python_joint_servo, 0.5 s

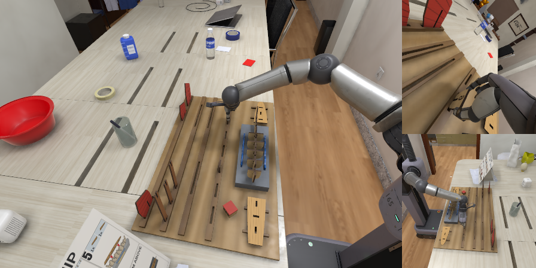R joints 112 47 37 69 -99 -73 112, 551 -438 62, 0 0 -100, 0 -100 0, 27, tips 13 11 104, 13 66 105, 5 36 54, -8 34 49. Torso joints 690. Base. Camera 495 294 711, 17 -66 -73, -98 -20 -5
arm.servo_j([1.948, 0.817, 0.650, 1.196, -1.721, -1.282, 1.954])
arm.gripper.move(0.027)
arm.move_thumb(0.013, 0.011, 0.104)
arm.move_index(0.013, 0.066, 0.105)
arm.move_middle(0.005, 0.036, 0.054)
arm.move_ring(-0.008, 0.034, 0.049)
torso.move(0.690)
base.move(0.000, 0.000, 0.000)

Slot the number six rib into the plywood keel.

arm.servo_j([2.165, 0.972, 0.631, 1.434, -1.852, -1.256, 1.749])
arm.gripper.move(0.013)
arm.move_thumb(0.014, 0.024, 0.103)
arm.move_index(0.014, 0.054, 0.104)
arm.move_middle(0.005, 0.037, 0.053)
arm.move_ring(-0.008, 0.035, 0.047)
